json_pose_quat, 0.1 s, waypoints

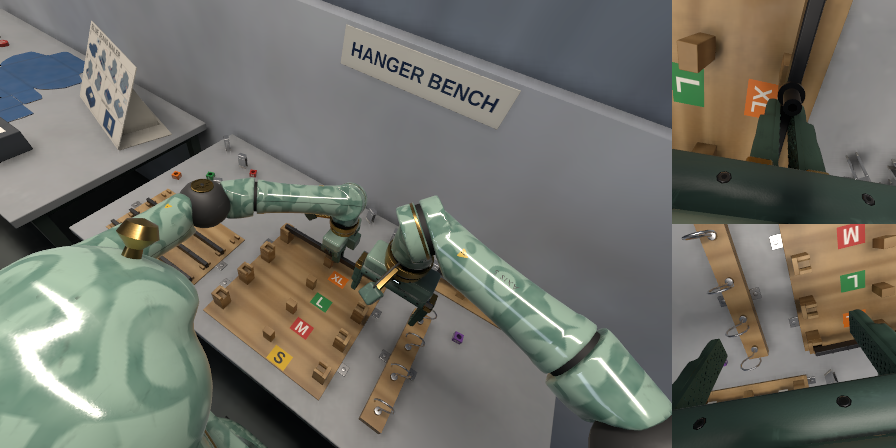R 460 -118 250, 0 0 -100, 0 100 0, 110. L 605 45 70, 1 -4 -100, 100 0 1, 9. Base. Camera 164 -121 751, 59 26 -76, 54 -83 14
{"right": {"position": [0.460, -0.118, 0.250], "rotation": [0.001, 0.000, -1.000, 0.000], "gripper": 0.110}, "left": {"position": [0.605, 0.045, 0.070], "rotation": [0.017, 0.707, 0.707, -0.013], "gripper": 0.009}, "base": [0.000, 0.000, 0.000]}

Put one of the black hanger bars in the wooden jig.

{"left": {"position": [0.605, 0.046, 0.062], "rotation": [0.006, 0.708, 0.707, -0.002], "gripper": 0.000}}
